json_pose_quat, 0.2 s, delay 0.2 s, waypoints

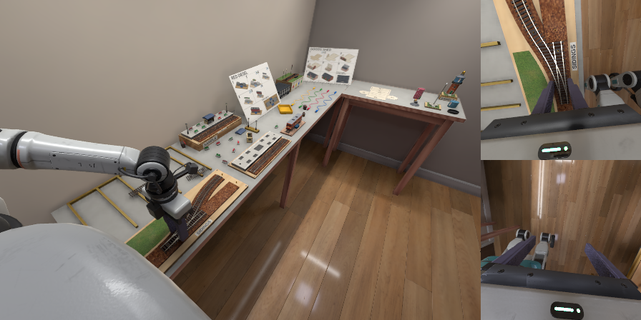R 345 -274 377, 0 0 -100, 0 -100 0, 128. L 280 387 31, 0 0 -100, 3 -100 0, 35. Base. Head 37 39. Camera 138 52 555, 62 47 -63, 60 -80 0
{"right": {"position": [0.345, -0.274, 0.377], "rotation": [0.000, 1.000, 0.000, 0.000], "gripper": 0.128}, "left": {"position": [0.280, 0.387, 0.031], "rotation": [0.000, -1.000, -0.015, -0.001], "gripper": 0.035}, "base": [0.000, 0.000, 0.000], "head": [0.649, 0.680]}

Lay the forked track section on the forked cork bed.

{"left": {"position": [0.280, 0.387, 0.028], "rotation": [0.002, -1.000, -0.011, 0.005], "gripper": 0.045}, "head": [0.634, 0.674]}
